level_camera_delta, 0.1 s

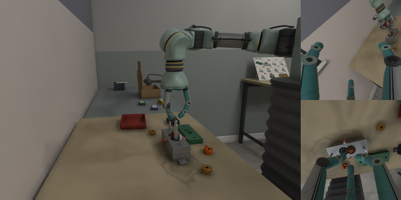R 77 206 660, 0 100 0, 55 0 83, 27, tips 0 -21 147, 18 10 147, -19 11 147. L 272 12 213, -89 11 44, 46 21 86, 142, tips 0 82 147, 71 -41 147, -71 -41 147. Base. Camera 337, 0 23 97, 100 2 0

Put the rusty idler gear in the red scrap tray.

R500537501500500500499t500500500i500500500m500500500 L500500500 B500500500
